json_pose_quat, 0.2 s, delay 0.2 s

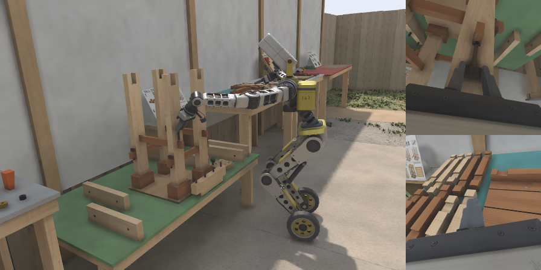R 386 -739 482, 92 12 -37, 13 -99 2, 0. L 566 597 415, 58 -15 -80, 26 97 0, 31. Base. Camera -104 2093 846, 33 -90 -28, -94 -32 -5
{"right": {"position": [0.386, -0.739, 0.482], "rotation": [0.030, -0.826, -0.058, -0.560], "gripper": 0.000}, "left": {"position": [0.566, 0.597, 0.415], "rotation": [0.312, 0.124, 0.941, -0.039], "gripper": 0.031}, "base": [0.000, 0.000, 0.000]}

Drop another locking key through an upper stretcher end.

{"left": {"position": [0.566, 0.598, 0.408], "gripper": 0.000}}
